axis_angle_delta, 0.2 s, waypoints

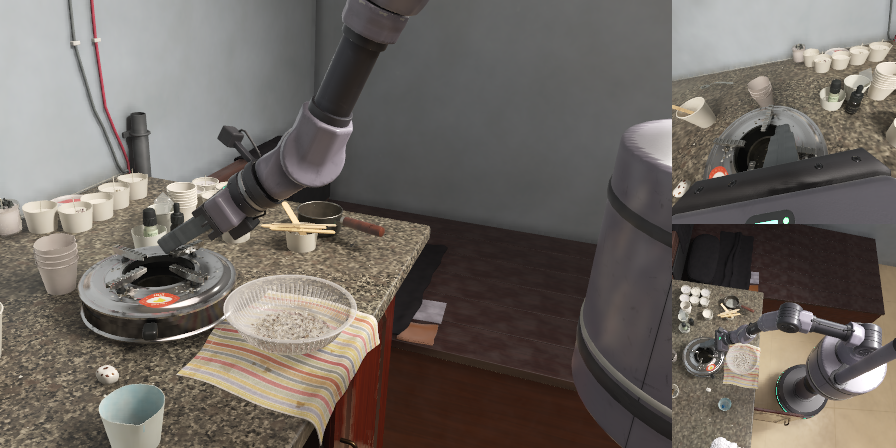R 563 473 80, 49 64 -59, 79 -61 0, 0. Camera -294 608 470, 83 -39 -39, -41 -91 4

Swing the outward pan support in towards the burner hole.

position: -0.1 0.0 -0.1; rotation: 0.10 0.71 0.70 0.1; gripper: 0.0
